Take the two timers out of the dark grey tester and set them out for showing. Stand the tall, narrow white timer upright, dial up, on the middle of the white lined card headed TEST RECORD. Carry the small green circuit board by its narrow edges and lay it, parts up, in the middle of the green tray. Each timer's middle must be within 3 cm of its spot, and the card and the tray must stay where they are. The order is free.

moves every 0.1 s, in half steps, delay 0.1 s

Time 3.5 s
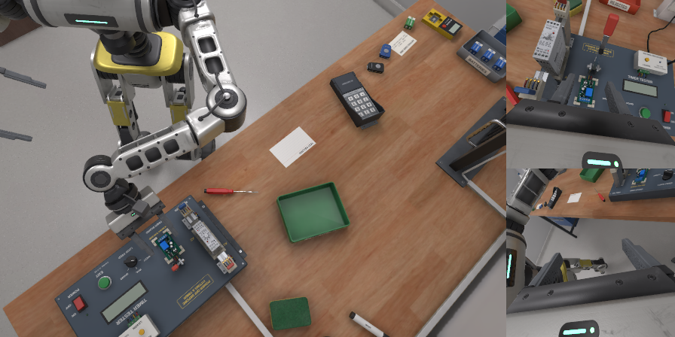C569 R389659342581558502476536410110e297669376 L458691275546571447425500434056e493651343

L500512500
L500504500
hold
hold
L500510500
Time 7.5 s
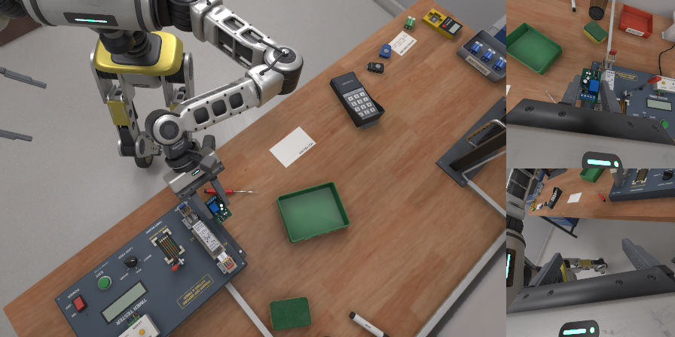C569 R389659342581558502476536410110e297668376 L492672291544572446423500437036e523643363

L605522515500502500500
L604522513
L604522513500502500500
L603524511
L602528512500502500500
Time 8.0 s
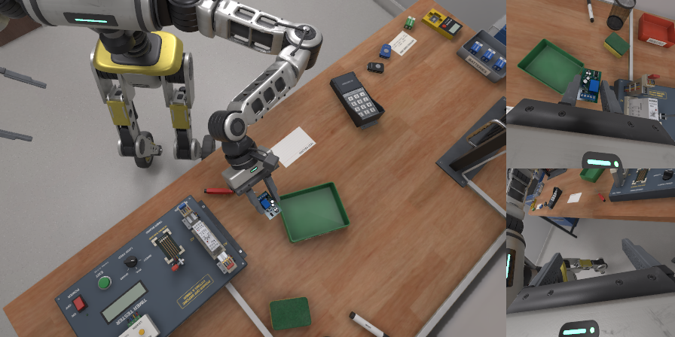C569 R389659342581558502476536410110e297668376 L521679295543572445421500438036e536647383

L599536513
L595546512
L585562509500502500500
L573576508
L554588507
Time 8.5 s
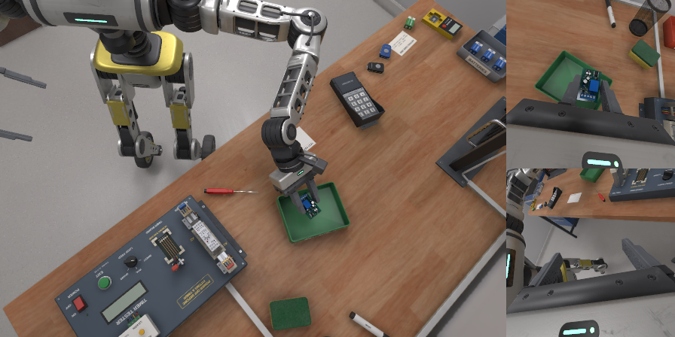C569 R389659342581558502476536410110e297668376 L546692298542572445420500439036e541649398

L534592505
L518580503
L506562502
L499542502
L497524500500500500511
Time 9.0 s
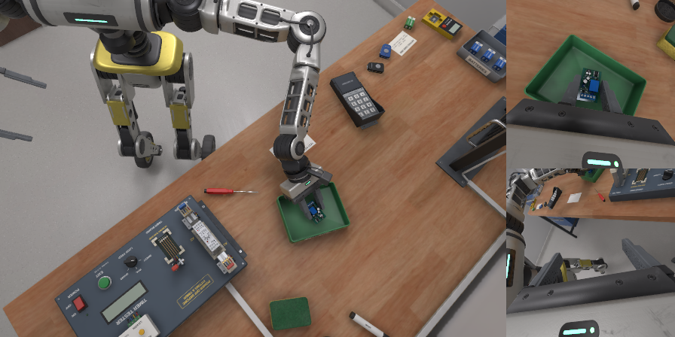C569 R389659342581558502476536410110e297668376 L553713299542572444420500440036e541652398

L500510500
hold
L500500500
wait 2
L496488499500500500513
L494470498
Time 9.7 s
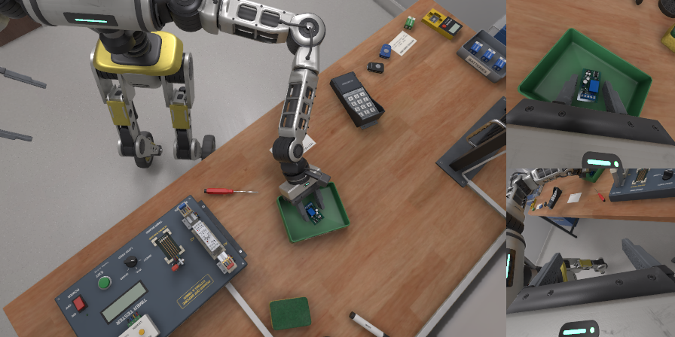C569 R389659342581558502476536410110e297668376 L553715299542572445420500440047e540653397

L488444496
L481422496
L469412492
L457412488
L441418482e496488472
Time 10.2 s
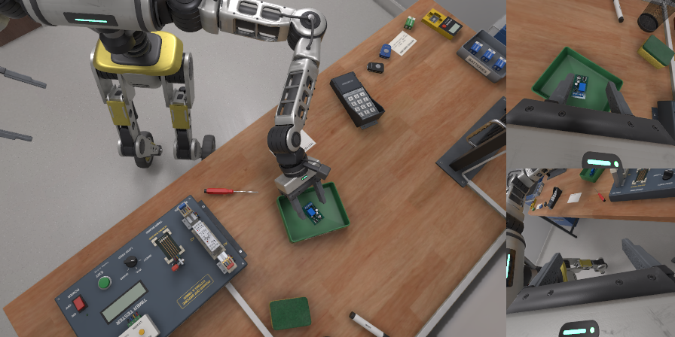C569 R389659342581558502476536410110e297668376 L547696297542572444420500440060e541651398

L430426481502498501500e490486459
Re496498502 L421438480e486488448
L415450478500498500500
L409458476500498500500
L404464475502496501500
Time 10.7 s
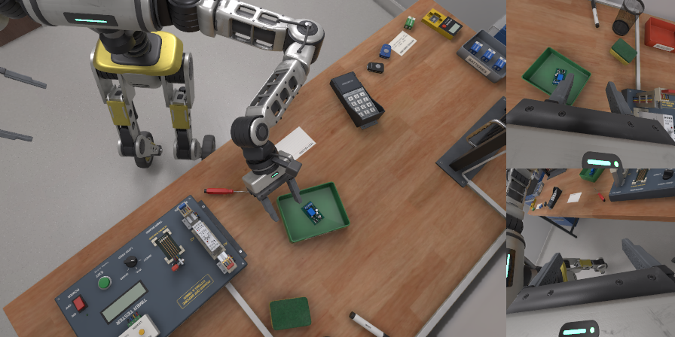C569 R389659342581558502476536410110e297668377 L526679292543572445421500438060e538648387

L404470475
L406472474502498501500
L406472474502498501500e450478429
L403474474502496501500
L404486472
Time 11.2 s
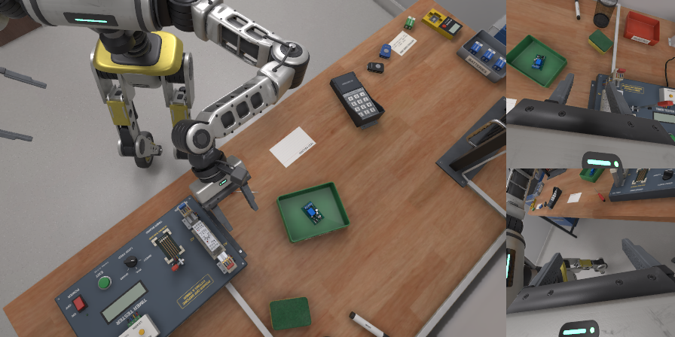C569 R389659342581558502476536410110e297668377 L500670285543573448423500436060e526644367

L411500470502498501500
L437524471
L466544475
L490546483499500502500
L501532491
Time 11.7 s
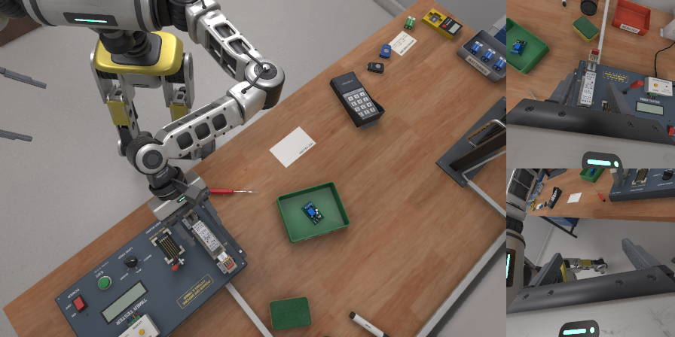C569 R389659342581558502476536410110e297668377 L483675278544574449424500435060e512644353

L502518497500500500500
hold
L500500500
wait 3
L501510498
L505524496
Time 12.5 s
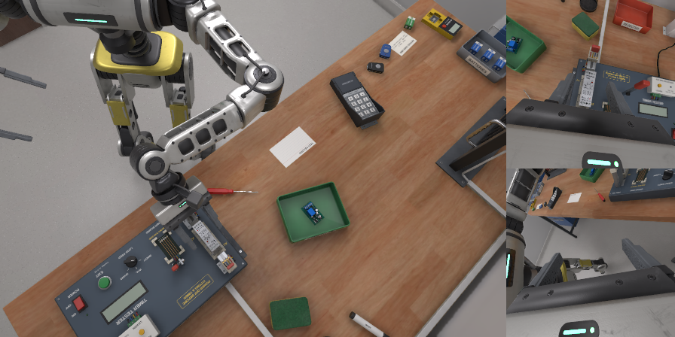C569 R389659342581558502476536410110e297668377 L483678277544574449424500435060e512646353

L509542491
L511550488
L507544490
L505528494
L501514498
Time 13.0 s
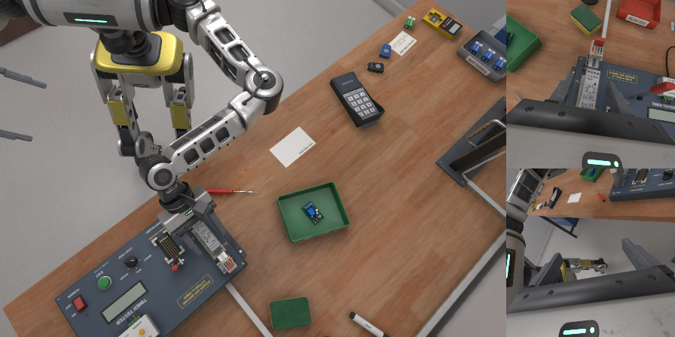C569 R389659342581558502476536410110e297668377 L485688275544574449424500435060e513650353

hold
hold
L500498500500500500460
hold
hold
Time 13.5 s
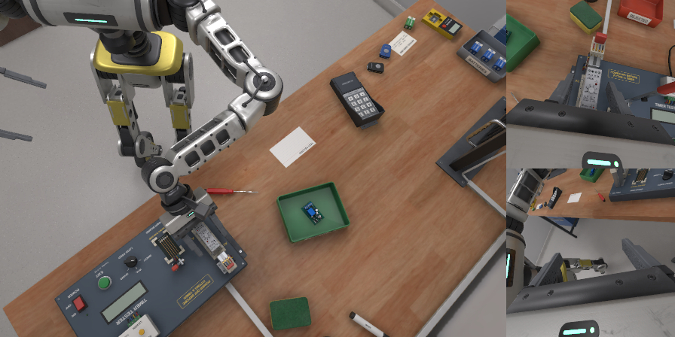C569 R389659342581558502476536410110e297668377 L485690275544574449424500435058e513651353

L500500500
L500498500
L500490500
L500478500
L500462500
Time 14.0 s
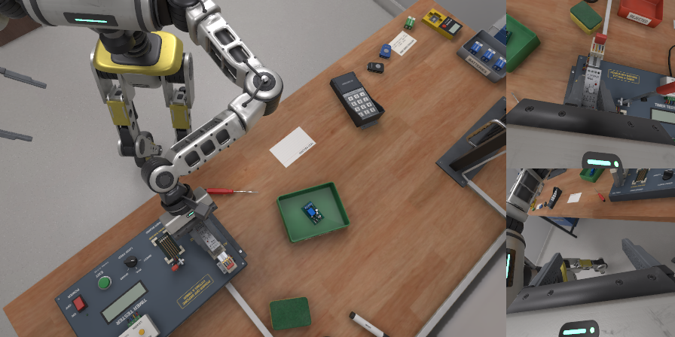C569 R389659342581558502476536410110e297668377 L485689275544574449424500435023e513651353

L500452500
L498458499
L500470500
L500486500
hold
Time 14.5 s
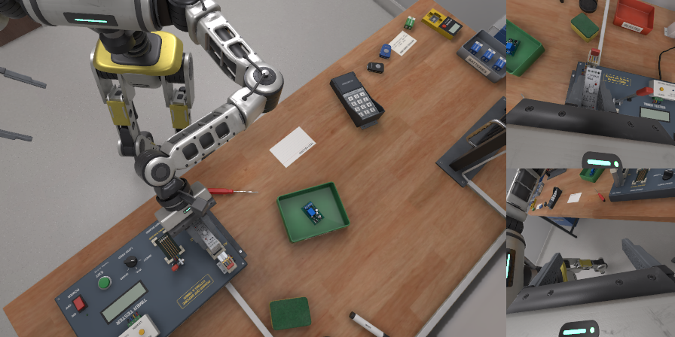C569 R389659342581558502476536410110e297668377 L485679275544574449424500435023e512647353

hold
L507490507500500500506
L518478516
L535460530e535482530
L549450545e547474544
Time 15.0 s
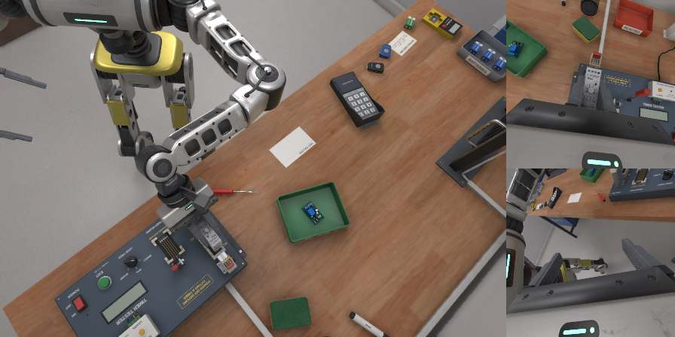C569 R389659342581558502476536410110e297668377 L487677276544574449424500435023e514646354

L559458562500498500500e555486554
Re504504498 L567476575500496500500e560498568
L569494582500496500500
L567504585500494500500
L566510587
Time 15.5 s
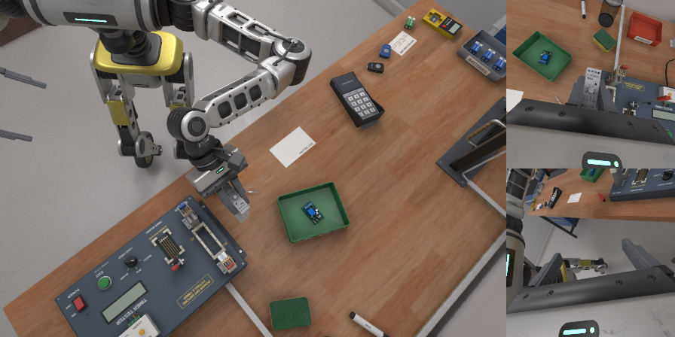C569 R389659342581558502476536410110e297668377 L503668294545574449425500434023e529643371

L564514586503494500500
L565514584503494500500
L565514584500494500500
L566514587500494500500
L566514587
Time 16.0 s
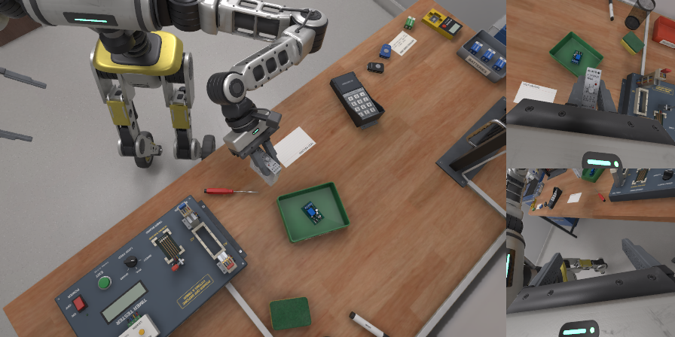C569 R389659342581558502476536410110e297668377 L521672317547574452429500430023e541646398

L565518584502496501500e504512621
L563524583500494500500e489516621
Re500502500 L560538578500494500500e481516615
L553554570e472512603
L540572554500496500500e473504582
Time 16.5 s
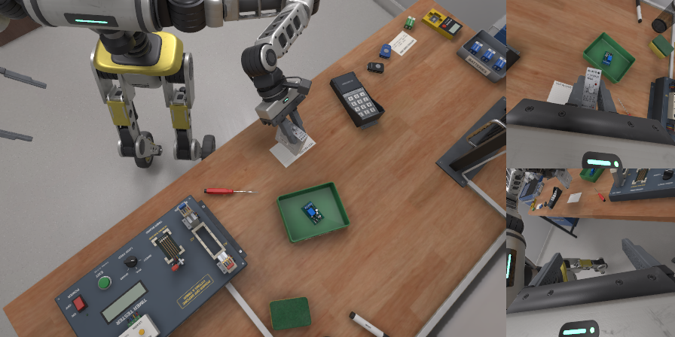C569 R389659342581558502476536410110e297669376 L539678340549574454432500427023e540650431

Re499498502 L526586536e480498552
L513578517e490498525
L503562507
L500542503
L500524500
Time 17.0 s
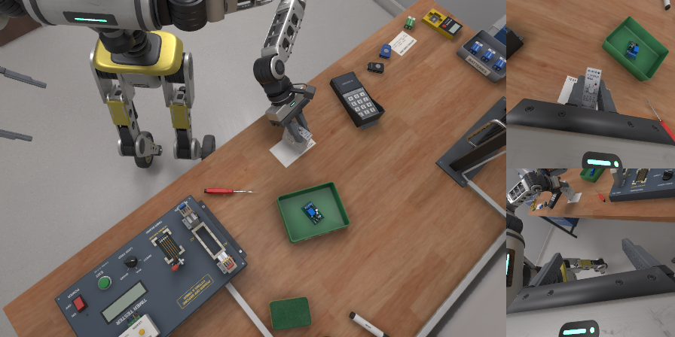C569 R389659342581558502476536410110e297668377 L545698349550574455433500426023e536650443

hold
L500502500
hold
hold
L500502500500500500540
L500502500500500500540
